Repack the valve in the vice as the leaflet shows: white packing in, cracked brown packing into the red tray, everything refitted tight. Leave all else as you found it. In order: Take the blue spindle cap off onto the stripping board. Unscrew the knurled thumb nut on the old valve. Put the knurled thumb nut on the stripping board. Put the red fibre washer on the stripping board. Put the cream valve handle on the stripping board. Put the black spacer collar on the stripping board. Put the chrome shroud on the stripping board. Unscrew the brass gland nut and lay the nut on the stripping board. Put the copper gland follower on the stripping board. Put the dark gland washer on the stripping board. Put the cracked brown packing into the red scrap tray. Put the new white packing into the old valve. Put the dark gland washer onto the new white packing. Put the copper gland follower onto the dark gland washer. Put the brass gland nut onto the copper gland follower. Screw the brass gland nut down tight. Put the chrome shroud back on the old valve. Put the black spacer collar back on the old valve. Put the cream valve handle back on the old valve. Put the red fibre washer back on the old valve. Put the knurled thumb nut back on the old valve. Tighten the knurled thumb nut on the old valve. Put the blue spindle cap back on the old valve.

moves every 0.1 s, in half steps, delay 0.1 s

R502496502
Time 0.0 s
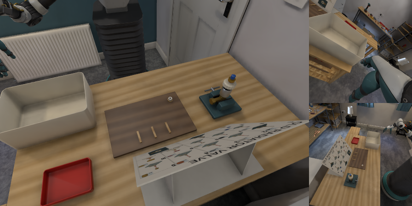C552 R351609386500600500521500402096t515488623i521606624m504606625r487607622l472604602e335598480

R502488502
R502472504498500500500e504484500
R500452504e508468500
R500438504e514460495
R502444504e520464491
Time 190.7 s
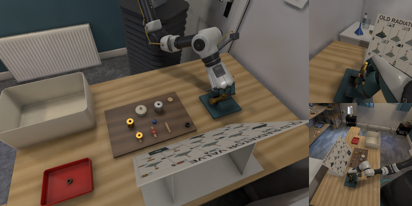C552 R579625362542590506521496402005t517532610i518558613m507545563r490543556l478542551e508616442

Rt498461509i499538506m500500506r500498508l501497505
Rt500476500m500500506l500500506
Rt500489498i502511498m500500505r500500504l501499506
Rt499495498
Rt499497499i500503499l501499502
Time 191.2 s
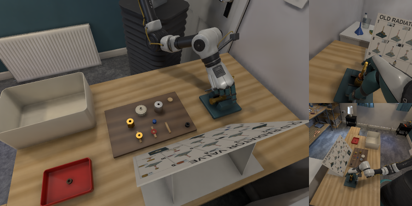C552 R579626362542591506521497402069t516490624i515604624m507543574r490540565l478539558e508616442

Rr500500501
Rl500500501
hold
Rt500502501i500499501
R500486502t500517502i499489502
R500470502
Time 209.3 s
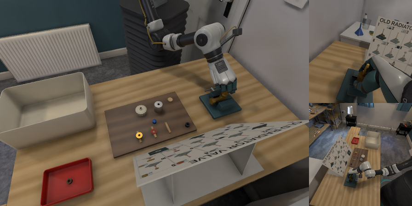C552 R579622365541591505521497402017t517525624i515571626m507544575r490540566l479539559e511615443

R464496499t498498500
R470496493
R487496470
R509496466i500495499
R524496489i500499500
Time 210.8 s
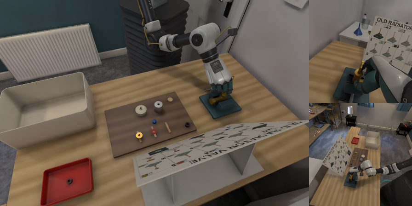C552 R575622364540591505521496402019t515524624i515574626m507544575r490540566l479539559e507616442

R509496466i500495499
R524496489i500499500
R534496511
R542496508t503502500
R532496513t505504500
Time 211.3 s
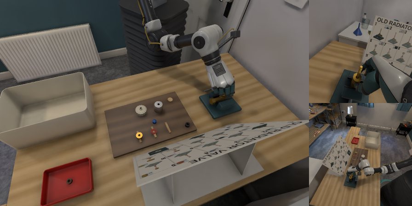C552 R578622360540591506521497402022t511519624i515569625m507544574r490540566l479539559e508614439

R511498534t506507500
R487498538t504508500
R473498517t501503500
R470494501t499500500
R462496499t498498500
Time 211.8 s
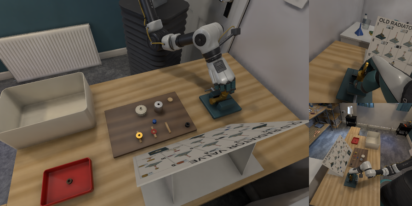C552 R578622364541591505521496402017t517526624i515572625m507544575r490540566l479539559e510616443

R470496493i500497500
R487498468i500495500
R511496466
R526496489i500499500
R534496511
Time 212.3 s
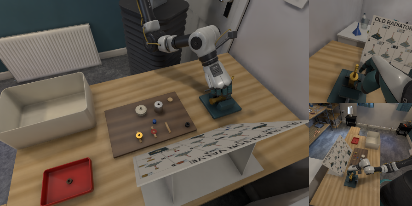C552 R575623359540591506521497402019t513522625i515569626m507544574r490540566l479539559e506615439

R540496509i500501500
R532496513t505505500
R511496534t506508499
R487498538t504508499
R473498517t501502500
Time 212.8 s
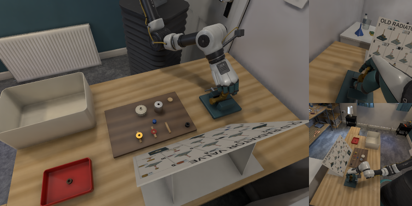C552 R580622363540591505521496402018t516524624i515570626m506545575r490540566l479539559e512614442

R468496501t499499500
R462496499t498498500
R468496507i500497499
R480496507i500495499
R494496506i500494499
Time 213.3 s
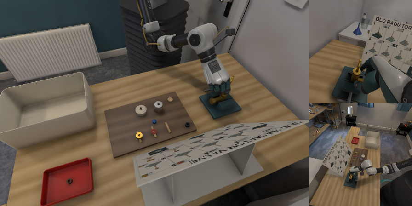C552 R573623364540591505521496402020t515524624i515574626m507544575r490540566l479539559e505617442

Ri501494499
hold
R502498498
R505496478
R513496460
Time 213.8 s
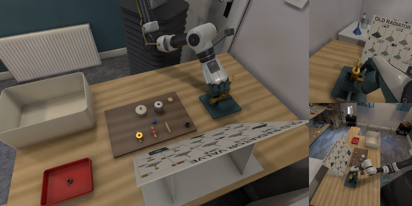C552 R573623364540591505520497402017t515524624i515569625m507544574r490540566l479539559e504617442

R521494473i500498500
R528496503i500501500
R536496513i500502501
R538496509t505504500
R523496521i499502500
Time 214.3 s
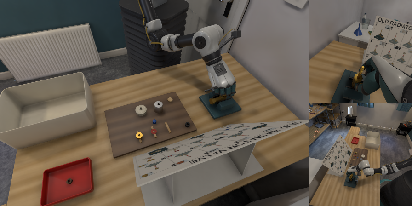C552 R579623360540591506521497402023t511518624i516569625m507544574r490540566l479539559e509614440

R499498540t505508500
R479498531t502506500
R472498509t500501500
R466496495t498498500
R464496497i500497500
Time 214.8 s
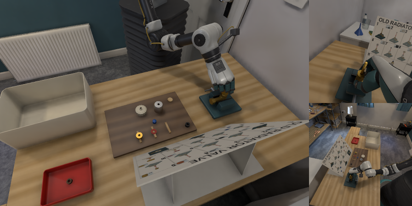C552 R578623364540591505521496402018t516526624i515573625m507544575r490540566l479539559e509616443

R477496483i500496500
R499496464i501495500
R519494475i500498500
R530496501
R536496513t502502500
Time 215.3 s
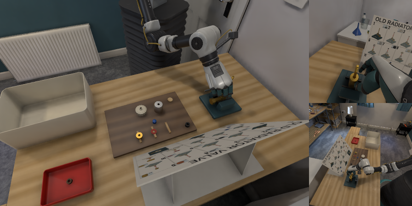C552 R575623359540591506521497402020t512521625i515569626m507544574r490540566l479539559e506614439

R538498509t505504500i500501500
R523498523t506506500
R499498540t505508499
R479498529t502506499
R472496507t499501500
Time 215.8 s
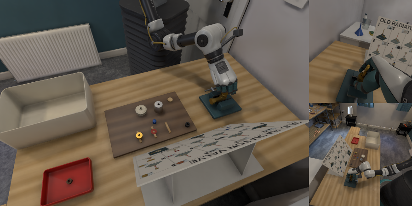C552 R580623364540591505521497402017t517525624i515570626m507544575r490540566l479539559e511615443

R466496497t498499500
R464496499t498498500i499497499
R477498483
R499496464t500499500i500494499
R519494473i500498500
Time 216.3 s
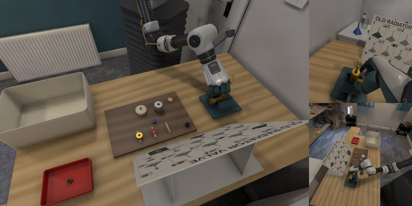C552 R574623362540591505521497402018t515524624i515570625m507544574r490540566l479539559e504617441

R530496501
R538496513i500501500
R540498509t504504500
R523498523t505506500
R497498540t504508499
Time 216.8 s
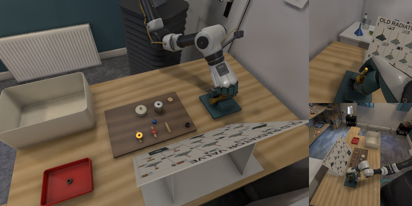C552 R581623361540591506521497402023t513519625i515570625m507544574r490540566l479539559e511613440

R479498531t503506499
R472496507t500501500
R466496497t499498500
R464496499i500497500
R477496483i500496500
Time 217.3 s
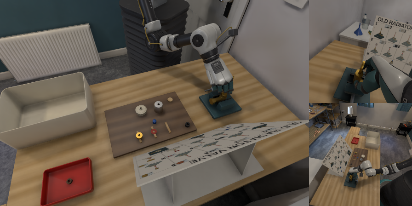C552 R576623364541591505521496402019t516525624i515573626m507544575r490540566l479539559e507616442

R499496462i500494499
R519496473i500497499
R530498501i500500499
R538496513i500501500
R538496509t504504501
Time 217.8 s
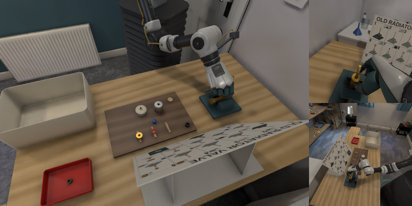C552 R577623360540591506521497402021t511520624i515569625m507544574r490540566l479539559e507614439

R523496523t505506501i500501501
R499498540t504509500
R479498531
R472496507t500501499
R466496497t499498500
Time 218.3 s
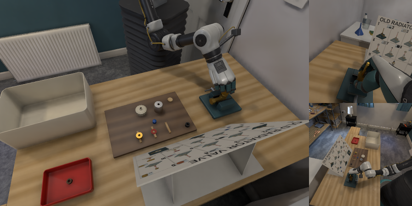C552 R579623365541591505521497402017t516526625i515572626m507544575r490540566l479539559e510616444

R464496499
R477498483i499496499
R499496464i499494499
R519494473i500497499
R530496501i501500500
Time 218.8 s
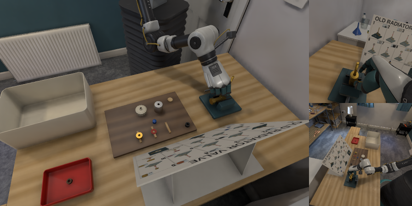C552 R574623359540591505521497402018t515523625i515569625m507544574r490540566l479539559e505615440

R536496513i500501500
R538498509t505504499
R523498521t505506499
R499498540t504508499
R479498531t502506499
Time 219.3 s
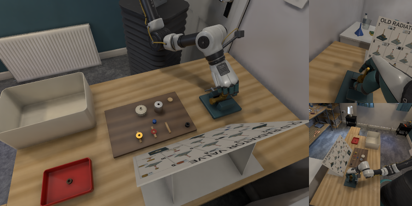C552 R581623362540591505521497402019t515523624i515570625m507544575r490540566l479539559e512614441

R472496507t500501500
R466496495t499499500
R464496499i500497500
R477496483t499498501i500496500
R499496464t499499500i500495499
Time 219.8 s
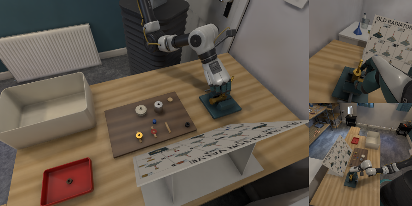C552 R574623364540591505521496402018t516525624i515572626m507544575r490540566l479539559e505617442

R519496473
R530498503i501500500
R538496513i500501500
R540496509t505503500
R523496521t506505500
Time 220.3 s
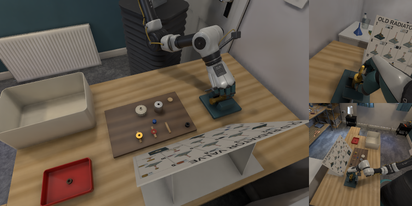C552 R579623360540591506521497402023t511518624i515569625m507544574r490540566l479539559e509614440

R499498540t505508500
R479498531
R472496509t500501500
R466496497t499499500i500499500
R462496503t498498500
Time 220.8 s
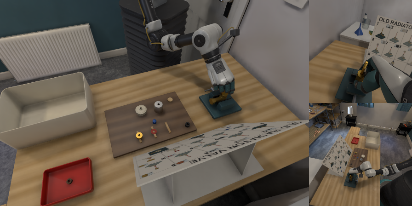C552 R578623364541591505521496402018t517525624i515572625m507544575r490540566l479539559e509616443

R472496507i500496500
R486496506i500494500
hold
Ri500494499
Ri501495499
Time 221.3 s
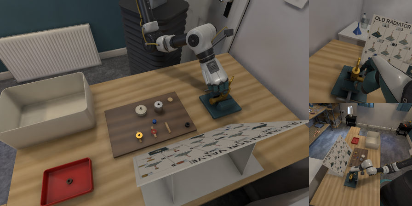C552 R573623364540591505521496402018t515524624i514571626m507544574r490540566l479539559e504617442

R504496490
R509496466
R517494463
R526494487i500501500
R532496511i499502500
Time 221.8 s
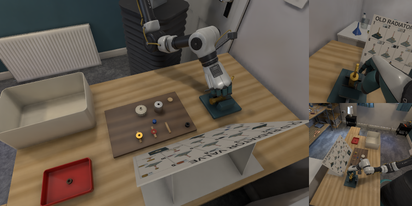C552 R575623359540591506521497402018t514522625i515567625m507544574r490540566l479539559e505615439

R540496509t503503500i499503500
R532496513t506505500i500502500
R511496534t506508499
R487498538t504509499
R473498517t500502500
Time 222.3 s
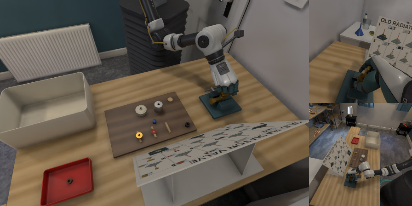C552 R580623363540591505521497402018t516524624i515570625m506545575r490540566l479539559e512614442

R470496499t499499500
R462496499
R468496507i500496500
Rt499499500
Ri500494499
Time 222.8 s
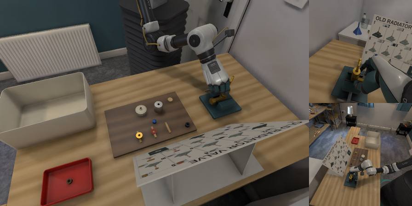C552 R573623364540591505521496402018t516524624i515572626m507544575r490540566l479539559e504617442

hold
Ri500496499
R502496502500496500500t500493500i500503500
R508496498496478506500t500490500i500508500
R516496491494454512500i501510500
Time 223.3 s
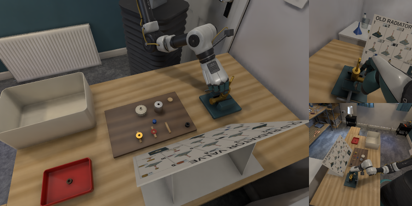C552 R573623364540591506522497403022t515520624i514572625m507544574r490540566l479539559e504617442

R524498487494434512500i501508500
R523498485498430506500i501503500
R516496489500450500500i500499500
hold
hold
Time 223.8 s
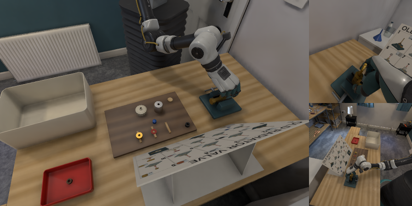C552 R578624362528594519563497423033t515514624i515580625m507544574r490540566l479539559e504610431

hold
hold
R498498504500524500500t500505500i500495500
R498498504500546500500
R500498508500560500500t500505500i500495500
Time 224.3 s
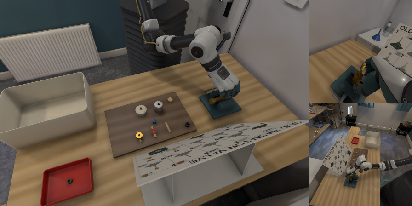C552 R577624362530594517556497417029t515516624i515576625m507544574r490540566l479539559e504610432

R500494508498558500500t500504500i500495500
R500496508498550500500t500504500
R498496504498538500500i500496500
R500498502500520502500t500504500i500496500
R500498502500508502500t500504500i500496500
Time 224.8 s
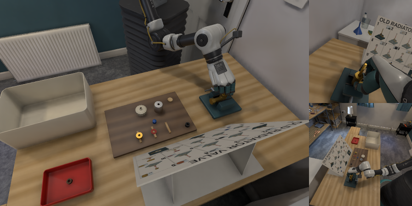C552 R577624362535594503519496402020t515522624i515570625m507544574r490540566l479539559e511615442

Rt500504500i500495500
Rt500504500i500495500
Rt500499500i500495500
Ri500495500
Rt500511497i501490497m500500499r500500499l500500499
Rt502524493i504479492m500500497r500500497l500500497
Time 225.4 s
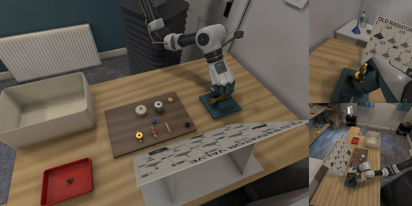C552 R577624362534594502517496402015t515524624i515564626m507544574r490540566l479539559e512615443

Rt503532489i506471487
Ri505472487m500500497r500500497l501500497
Rt503531489i505471487m500500497r500500497l501501498
R500496504500502500500m500500497l501501498
R500496504500516500500m500500497r500500497l500500498
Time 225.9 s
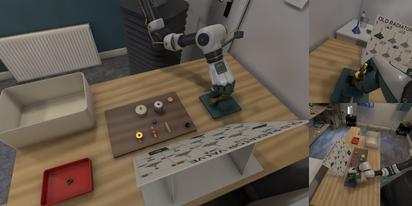C552 R577624362534594502517496402011t515527624i515562625m507544570r490540562l479540556e512615443

R500496506500534500500
R500496508500552500500m500500497r500501497l500500498
R500496508500566500500
R500496508498572500500t505530489m500500497l500501498
R502496508498572500500m500500497r499501498
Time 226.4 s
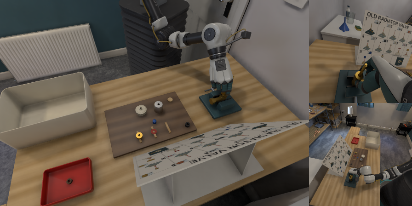C552 R577624362534594493486497401011t513527624i516563626m507544566r491541558l479540553e520614448

R502496506498568500500
R502496506500560500500
R502496504500538500500t508530489i505470486m500501499r500502499l500501499
hold
Ri505471486r500501500
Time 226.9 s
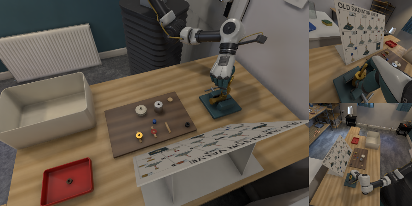C552 R578624362526594477440497420011t511528624i516563626m507544563r490542556l478541551e531608451

hold
hold
R498496504498502502500t505515496i502485495
R500496504498504502500t500499500i500500501
R500496504500506500500t500498500i500502500
R498498502500500500500t500496500i500503500
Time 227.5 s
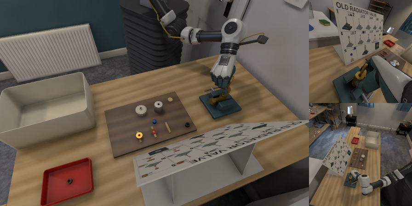C552 R578624362525594476438496421012t511527624i515564626m507545562r490543556l478542551e531608451

R498498500500476500500t502491500i500510499m500500502r500499502l500499501
R496498500500448500500t503490500i500511499m500497504r500498504l501498505
R496496498500424500500t503495500i500507499m500498507r500497505l500499504
R496496496500406500500i500502500m500499507r500499506l501498504
R498494496500400500500m499500506l501499504
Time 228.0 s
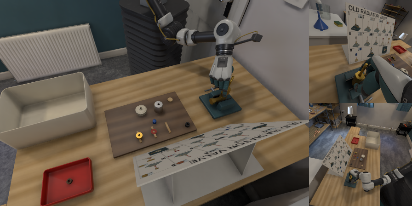C552 R577624362530594485463497407027t514517624i515576625m507543567r490541560l478540554e525612450

R498494496498398498500t501501501m499501504r500500504l501499504
R500494496500404498500m500501503l500500502
R500494498500416498500l500500502
R502492500500448498500m500500501r500500501l500500501
R500494502500478498500
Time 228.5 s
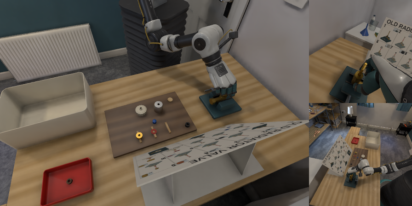C552 R577624362532594511541497409026t515518625i515576625m506544574r490540565l479539559e507613437

hold
hold
R500496502500500500500
hold
hold
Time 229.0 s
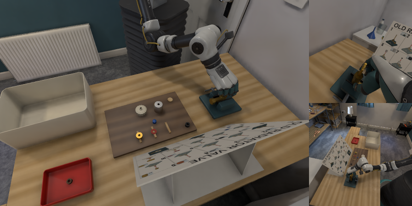C552 R577624362532594514550496414026t515518625i515576625m506543574r490540566l479539560e505612435

Rt500506500i500495500
hold
R500498502t500506500i500495500
Rt500505500i500495500
Rt500505500i500495500
Rt500501500i500495500
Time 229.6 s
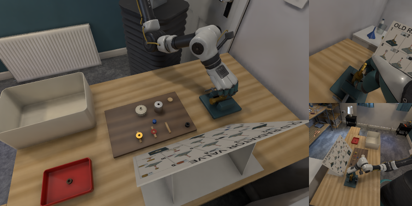C552 R577624362532594514550496413016t515525625i515570625m506543574r490540566l479539560e505612435

Rt500500499i500495500
Ri500495500
Rt500503499i500498499
Rt501515497i501489496m500500499r500500499l500500499
Rt502526492i503478491m500500497r500500497l501500497
Rt503533488i505472488
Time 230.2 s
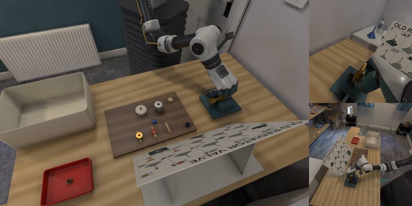C552 R577624362531594514550496413012t515527624i515564625m506543574r490540565l478539559e505612435

Ri505472488m500500497r500500497l501501497
Rm500500497r500500497l501500497
Rt504530488m500500497l500500498
Rm500500497r500500497l500500498
hold
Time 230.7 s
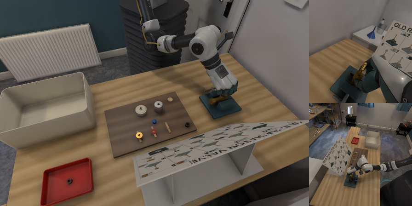C552 R577624362531594514550496413010t515528624i517564625m506544569r490540561l479539555e505612435

Ri503471487m500500497r500501497l500501498
hold
Rm500500497l500501498
Rr499501498
hold
Rt505530488m500501499r500501499l500501499
hold
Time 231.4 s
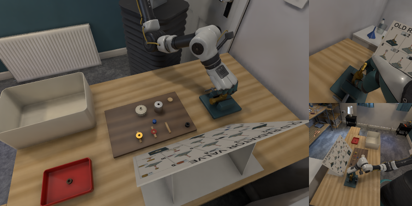C552 R577624362531594514550496414010t514528624i516564625m506544564r490542556l478541551e505612435

R500494504500508500500
R500494504500520500500
R500494506500536500500
R500494506498550500500
R500496506498558500500
R500496506498562500500
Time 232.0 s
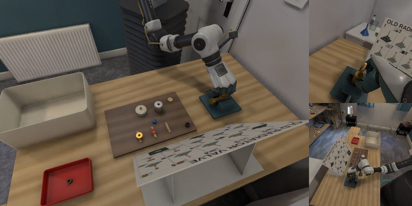C552 R577624362534594508531497405011t514528624i516564625m506545563r490542556l478542551e509614440

R500496506500560500500t509530489r499501500
R498496504500556500500
R498496504498542500500
R498496504498524502500t514529489
R498496502
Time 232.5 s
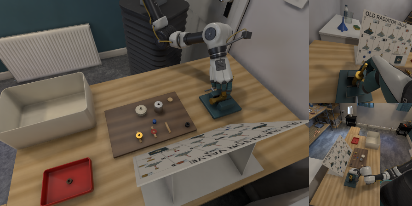C552 R578624362534594492486497401010t508530623i518564625m506545563r490543556l478542551e519614448

Rt517529489i503471487
hold
Rt514523493i502478492
R498496502498504500500t504508498i501492498
Rt499499500i501501500
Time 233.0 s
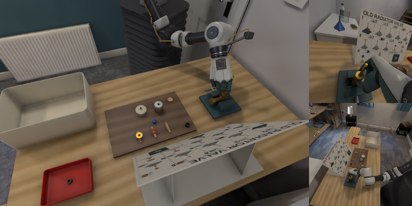C552 R577624362533594491483497401010t509529623i517564625m506545563r490543556l478542551e520614449

R500496502498504500500t499497500i500503500
R500494502500504500500t499496500i500505500
R500484502t503483500i499517500m500499505r500499502l500499504
R500470504t506477500i498520500m500500506r500498506l500499503
R500450504t506484501m500500506r500499504l501498505
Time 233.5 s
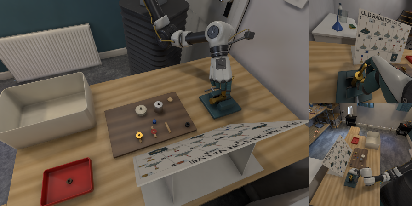C552 R577623362533594490480497402022t508522624i518573626m506544564r490542557l478541551e521613449

R500432504i498506499m500500506l500500503
R500414502m500499505r500500502l500501503
R496406502i499500500l500500503
R478416501500502500500t501501500r500500502
R454438500500506500500r500500502
